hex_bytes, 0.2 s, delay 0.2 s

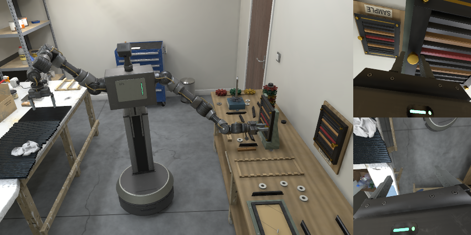R -854 722 1476, 0 100 0, 98 0 18, 110. L 587 1043 1638, 100 0 1, -1 -7 100, 37. Base. Camera 2001, -2 49 87, 100 5 0

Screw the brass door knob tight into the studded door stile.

800800800800800800000800800800800800800FF2800800800
